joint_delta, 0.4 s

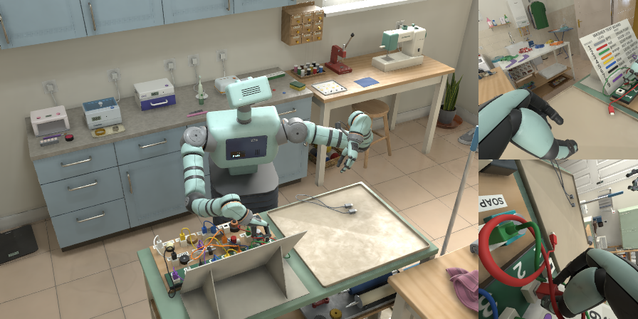R joints 68 17 -13 77 95 -106 -39, 620 -22 73, 44 12 -89, -25 97 0, 7, tips 13 25 105, 13 53 106, 6 36 63. L joints 27 76 31 118 132 -109 82, 430 333 243, 0 -51 -86, -100 0 0, 16, tips 13 -19 105, 12 -59 105, 5 -36 62. Torso joints 184. Base. Camera 1916 -290 1320, -83 12 -55, 16 99 -2

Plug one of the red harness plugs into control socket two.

R500500500500500500499493t501515495i502484494m500500497 L500500500500500500500501t500500500i500500500m500500500 B500500500
